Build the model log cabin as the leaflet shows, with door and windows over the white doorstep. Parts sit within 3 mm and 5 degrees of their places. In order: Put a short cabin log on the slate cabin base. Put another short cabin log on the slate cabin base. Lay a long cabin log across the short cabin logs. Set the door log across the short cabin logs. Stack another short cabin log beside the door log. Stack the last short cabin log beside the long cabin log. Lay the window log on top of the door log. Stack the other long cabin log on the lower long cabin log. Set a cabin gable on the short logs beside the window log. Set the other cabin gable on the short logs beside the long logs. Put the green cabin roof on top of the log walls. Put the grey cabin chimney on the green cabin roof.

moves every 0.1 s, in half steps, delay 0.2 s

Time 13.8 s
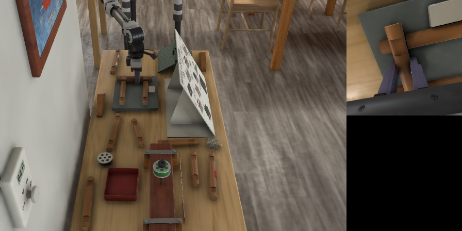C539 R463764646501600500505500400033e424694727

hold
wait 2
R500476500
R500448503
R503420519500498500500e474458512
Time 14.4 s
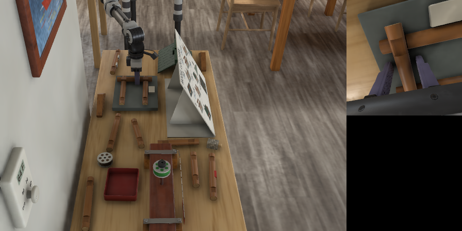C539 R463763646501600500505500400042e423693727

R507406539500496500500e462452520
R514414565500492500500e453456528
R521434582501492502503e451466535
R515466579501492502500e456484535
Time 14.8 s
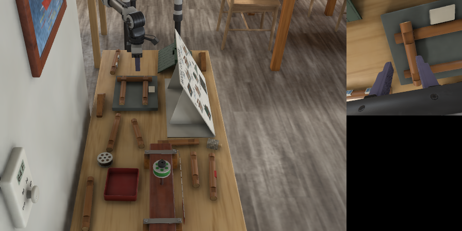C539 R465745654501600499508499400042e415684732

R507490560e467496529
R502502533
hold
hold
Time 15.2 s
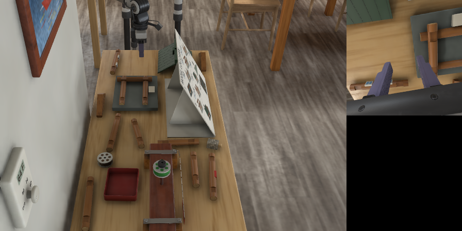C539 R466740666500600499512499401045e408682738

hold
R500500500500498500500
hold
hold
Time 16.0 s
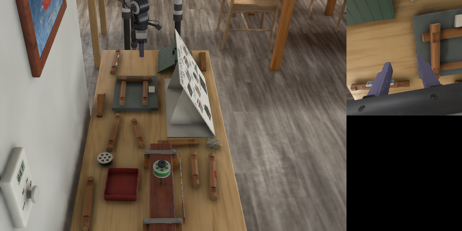C539 R466740667500600499513499401045e408678737

Re513432500
Re517432498
Re521436497
Re517454498
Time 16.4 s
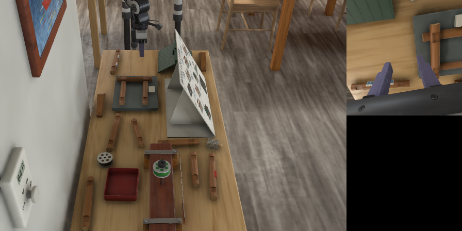C539 R467740667500600499513499401045e411663737

hold
hold
hold
hold
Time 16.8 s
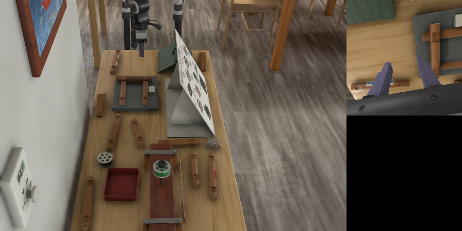C539 R467740667500600499513499401045e413657737

B500502499
B500504497
B500505496
B500507495
B500508494
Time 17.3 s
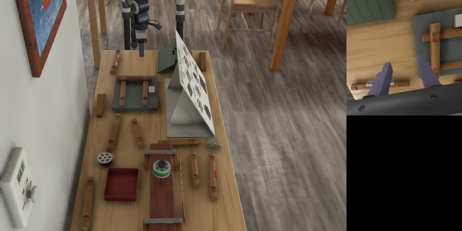C539 R466740667500600499512499401045e413657737

B500510492
B500512491
B500514490
B500515489
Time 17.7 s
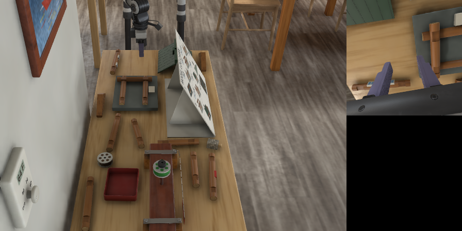C539 R466740667500600499510499401045e415657738

B500517487
B500518486
B500520485
B500521484
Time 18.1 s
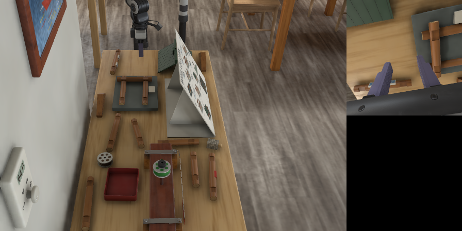C539 R466740666500600499506499400045e418657740

B500523482
B500524481
B500526481
B500527480
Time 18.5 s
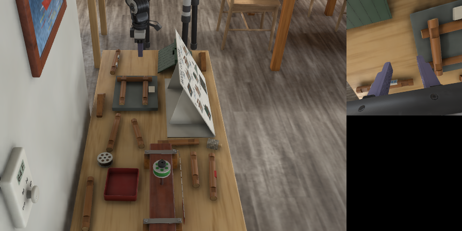C539 R466740667500600499502499400045e420657742

B500529478
B500530477
B500531477
B501532476
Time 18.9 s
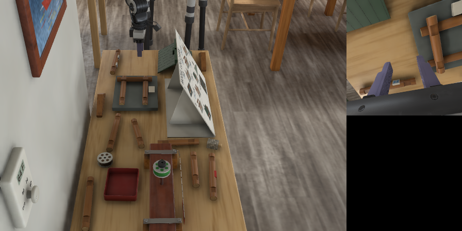C539 R465740667500600499495499400045e426657746

B501534474
B500535473
B500536473
B501537473
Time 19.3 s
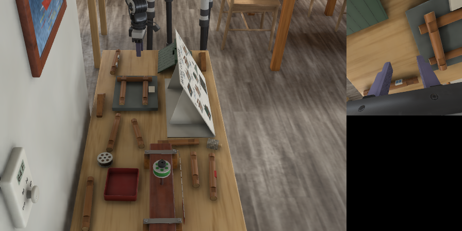C539 R464740667500600499487499401045e431657749

B501538472
B500539470
B500540469
B501541469
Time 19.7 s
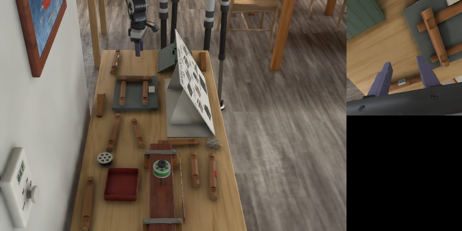C539 R464740666500600499479499402045e438657751

B501542469
B501542468
B501543468
B501544467
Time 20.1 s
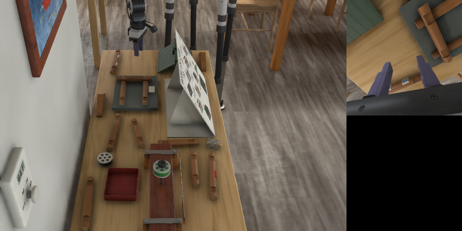C539 R463740667500600499470499405045e445657753

B500544466
B500544466
B501545466
B501546466
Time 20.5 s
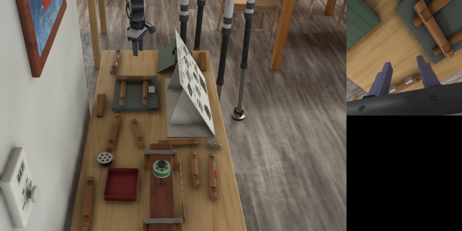C539 R462740667500600499460499408045e454657755

B501546465
B501546465
B501546465
B501547465
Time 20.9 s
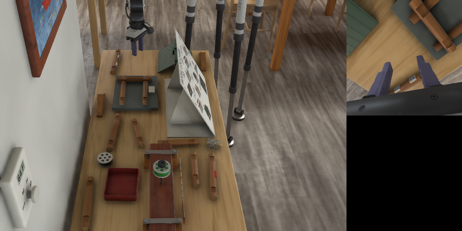C539 R462740668500600499451499413045e462657756

B501547465
B501547465
B501547465
B501546465
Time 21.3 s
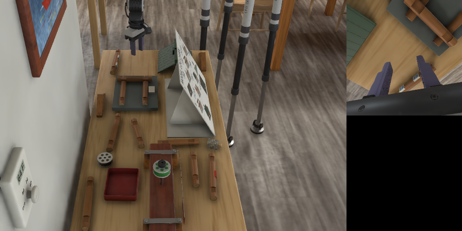C539 R461740668500600499442499419045e471657756

B501546465
B501546465
B501546465
B501546465
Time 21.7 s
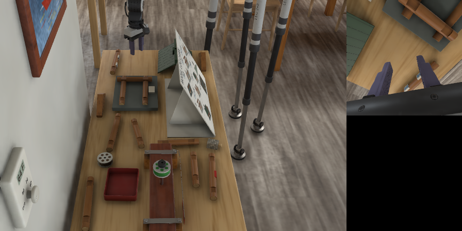C539 R460740668500600499433499425045e480657755

B501545466
B500545466
B500544467
B501544467
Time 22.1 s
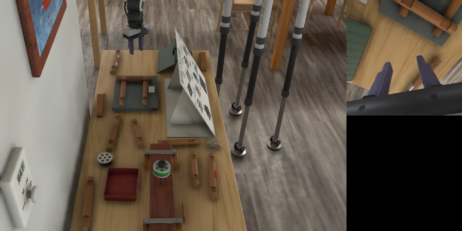C539 R460740669500600499426499433045e488657753

B501543468
B501542468
B501541468
B501541469
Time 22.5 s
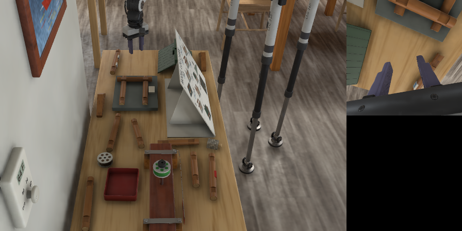C539 R459740669500600500420499441045e496657750

B500540470
B500539471
B500538471
B501537472
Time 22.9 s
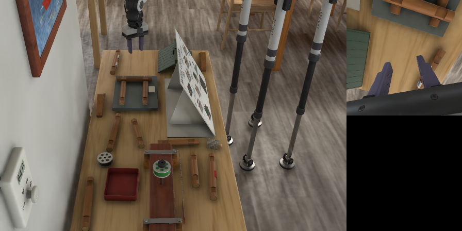C539 R459740670500600500414499448045e503657747

B501536473
B500534474
B500533475
B500532476
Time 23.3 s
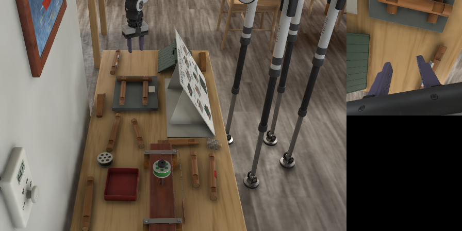C539 R459740671500600500410499456045e509657744

B501531476
B501530477
B500529479
B500527480
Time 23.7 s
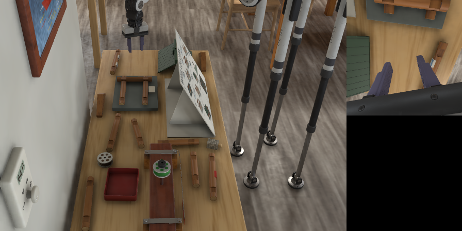C539 R458740671500600500408499462045e512657741

B500526480
B500524481
B500523483
B500521484
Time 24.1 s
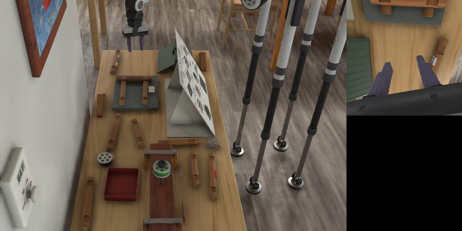C539 R458740672499600500405499468045e516657738

B500520485
B500518487
B500516488
B500515489
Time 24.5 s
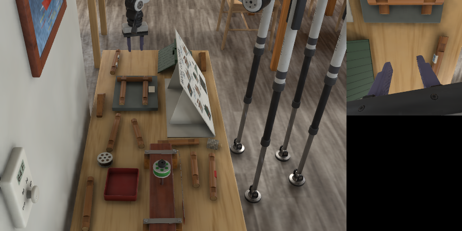C539 R458740672500600500404499473045e520657735

B500513490
B500512491
B500510492
B500508493
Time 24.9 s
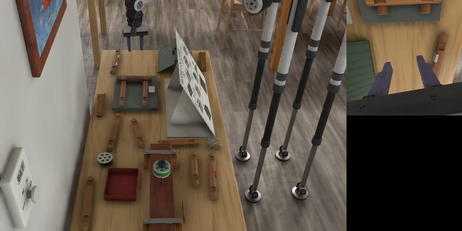C539 R458740672499600500403499476045e522657733

B500507495
B500505497
B500503498
hold
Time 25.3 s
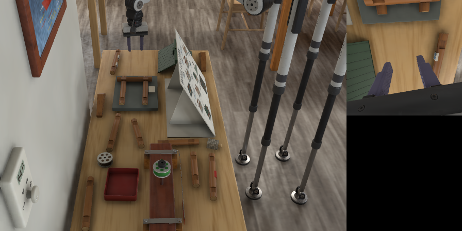C539 R458740673499600500402499478045e523657732

B500503499
B502508500
B504514500
B506520500
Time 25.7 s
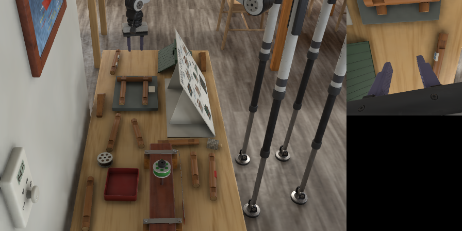C539 R458740673500600500402499478045e523657732

B507526500
B509532500
B510536499
B510538499
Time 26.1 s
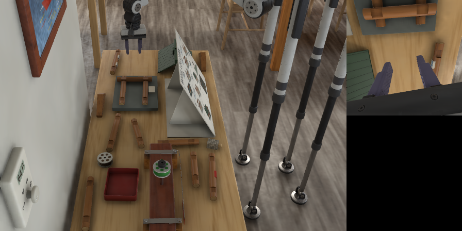C539 R456740662499600500402499478045e520657720

B511540500
B511540500
B511540500
B511538500
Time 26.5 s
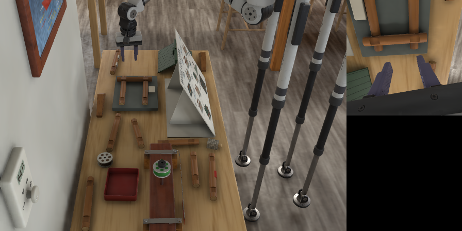C539 R452740648499600500402499478045e517657707

B510535500
B509531499
B507527499
B506522500
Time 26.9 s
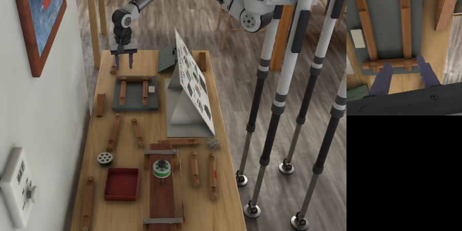C539 R448740629500600500402500478045e513657687

B504516500
B502509500
hold
hold
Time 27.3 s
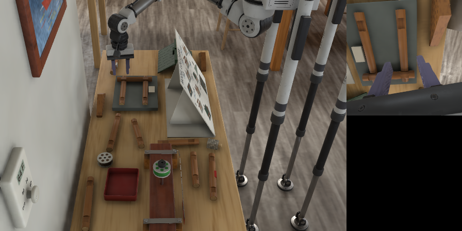C539 R446740621500600500402500478045e511657680

hold
hold
hold
R507504481
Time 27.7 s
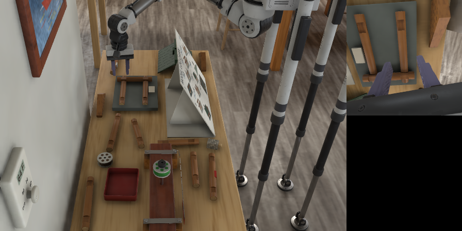C539 R446740620499600500402499479045e511657680

R516508457
R525512428500498500500e480502470
R534514407e473500457
R536516395e467502444
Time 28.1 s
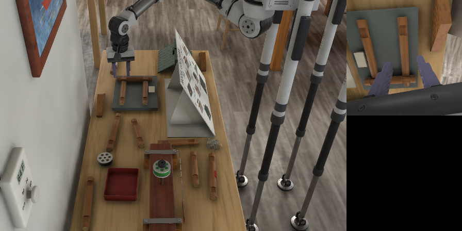C539 R448741614499600500402499479045e509657676

R538516388500498500500e465504435
R538516385e466508429
R537514386499498498500e469510427
R535512393e472510424
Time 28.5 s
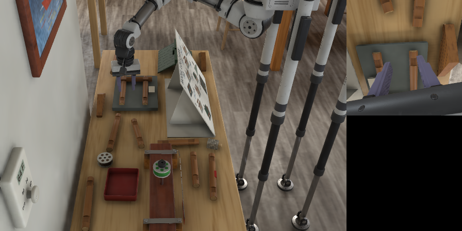C539 R456745591499600500403499477045e501658663

R533510403500498500500e477508427
R524508424
R518506447500498500500
R509504474
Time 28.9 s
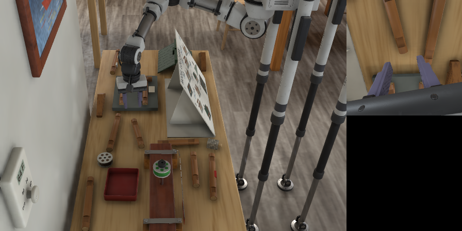C539 R463747571500600500403500476045e497659650

hold
hold
hold
hold
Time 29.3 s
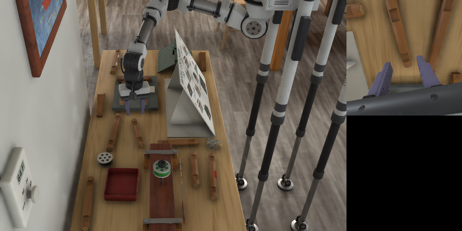C539 R466748564500600500403500475045e496661645

R504514489
R507530478
R511548470500498500500e490528467
R509560468e490532464
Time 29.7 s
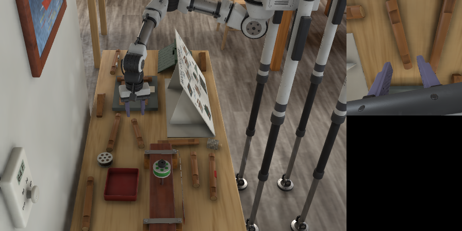C539 R466751561500600500403500475045e495663643

R506564476500498500500e492532470
R505560488
R503546495
R500532500500500500460
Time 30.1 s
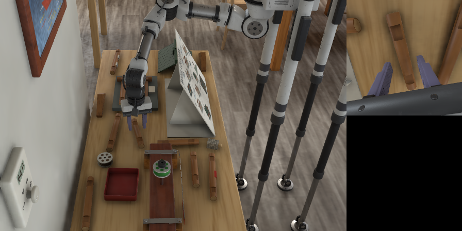C539 R468764556500600500404500474045e493670636

R500520500500500500460
R500510500500500500460
hold
R500500500500500500460
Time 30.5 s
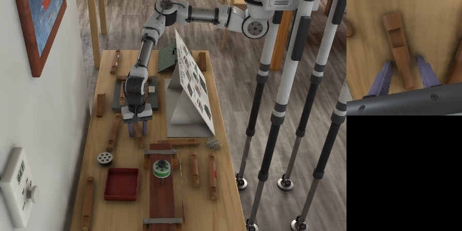C539 R468769556501600500404501474045e493674636

hold
hold
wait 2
R500480503500498500500
R501458510500492500500
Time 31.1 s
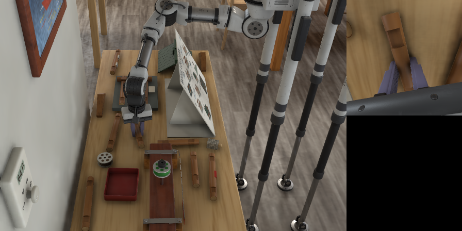C539 R468770556500600500404500474022e493674636

R501442531500476500500e508462540
R500440555500460500500e514452559
R500448571500450500500e518460569
R500462577500446500500e520472572
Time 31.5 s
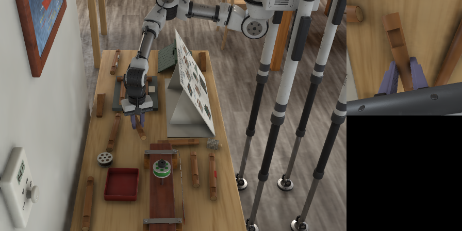C539 R468758563500600500410500457022e495666644

R497474579500444500500e523480573
R494482579500442500500e525490571
R491488579500442500500e525494566
R486490578500442500500e525496560
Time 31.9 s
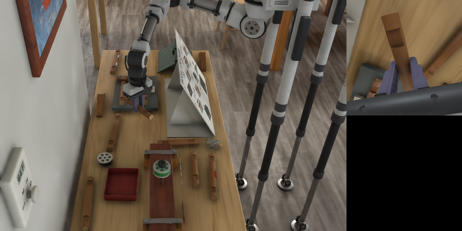C539 R467752580500600499435499424022e499662660

R480496578500442500500e527502559
R479504576500442500500e523508549
R477510568501446502500
R477514559501452502500
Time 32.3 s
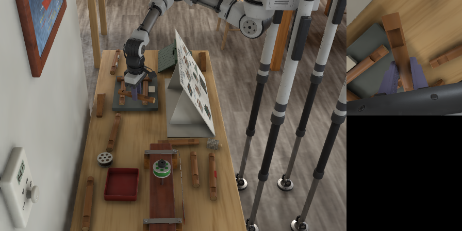C539 R464751595500600499468499405022e504662670

R481516543500462500500
R485514526500474500500
R494508511
R498504504501496502500
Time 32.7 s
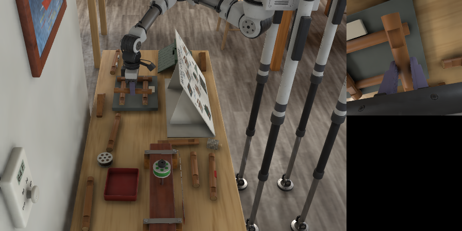C539 R460754606500600499501499400022e508665678

hold
R500500500500500500500
R502502499
R504518499e496504495
R507534499500500497500e493510492
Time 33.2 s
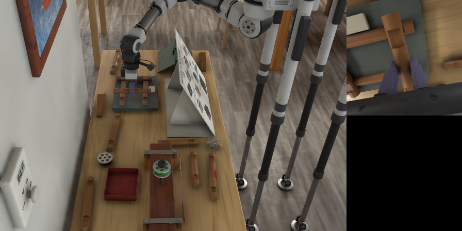C539 R459755607500600500504500400022e508666678

R504534499e496520498
R501528502e497518500
R500522500e496510495
R502520499500500500520
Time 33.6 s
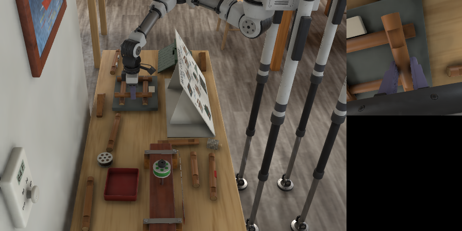C539 R460761607501600500504500400022e507669677

R500512500
hold
hold
hold
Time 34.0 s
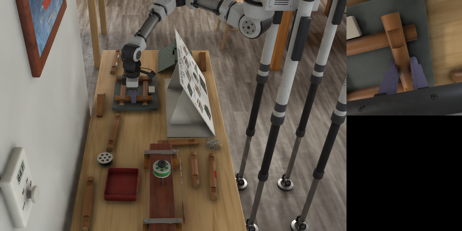C539 R460764607501600500504500400022e506670677

hold
hold
hold
R500476500
R500452497500502500500
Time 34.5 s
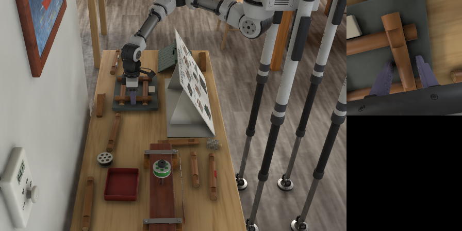C539 R460764607501600500504500400042e506670677

R497440487500516500500
R491438474500534500500e496464483
R484448463500550500500e489468472
R485460458500560500503e484474463
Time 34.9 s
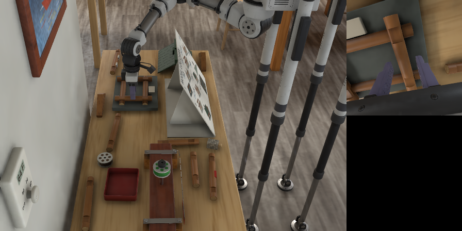C539 R459754605501600500496500400042e507664676

R485470455500562500500e483482462
R483474456500562500500e483484459
R481478456500564500500e483490459
R482480455500564500500e483490456
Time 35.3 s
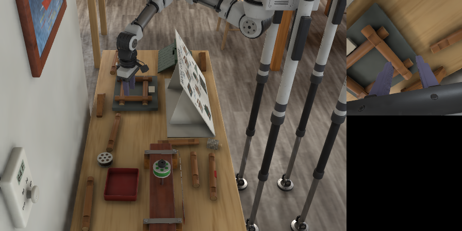C539 R456746596500600499453500412042e503660668

R481484456500562500500e484488453
R479486457500562500500e485492455
R476492457500564500500e484500453
R476498457500564500500e485500452
